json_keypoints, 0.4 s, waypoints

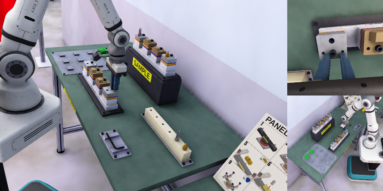R 373 -207 106, 0 0 -100, 54 84 0, 19. Base. Camera -458 -724 691, 77 35 -53, 48 -87 13
{"arm": {"points": [373.2, -206.5, 226.5, 362.5, -223.0, 106.5, 383.6, -190.4, 106.4]}, "base": [0.0, 0.0, 0.000]}

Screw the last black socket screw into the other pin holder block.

{"arm": {"points": [357.4, -192.1, 227.1, 347.4, -207.1, 107.1, 366.9, -177.2, 107.1]}, "base": [0.0, 0.0, -0.001]}
